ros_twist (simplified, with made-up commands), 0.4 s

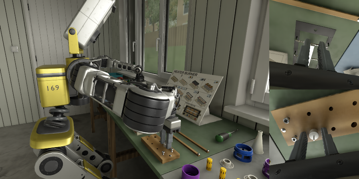R 335 -303 33, 0 0 -100, -3 100 0, 30. L 516 293 65, 15 0 -99, -2 100 -1, 17. Base. Camera -6 -779 398, 38 89 -23, 92 -39 -1

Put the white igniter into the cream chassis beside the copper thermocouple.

right_twist: {linear: {x: 0.000, y: 0.000, z: -0.001}, angular: {x: 0.00, y: 0.00, z: 0.00}}
right_gripper: {position: 0.013}
left_twist: {linear: {x: 0.000, y: 0.000, z: 0.000}, angular: {x: 0.00, y: 0.00, z: -0.02}}
left_gripper: {position: 0.036}
cmd_vel: {linear: {x: 0.000, y: 0.000}, angular: {z: 0.000}}
